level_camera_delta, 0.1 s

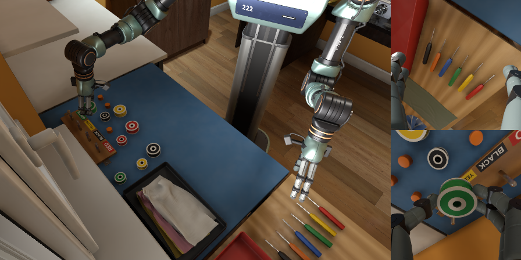R -363 733 702, -14 99 0, 3 0 -100, 44, tips 0 -31 145, 12 30 146, -12 30 147. L 338 672 376, -15 91 -38, 33 40 85, 126, tips 0 75 145, 12 -74 147, -12 -74 147. Base. Camera 837, 4 77 63, 100 -5 0

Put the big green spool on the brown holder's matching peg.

R470500504500510501485t500517495i500487497m500486497 L500500500500500500500t500500500i500501499m500501500 B500500500
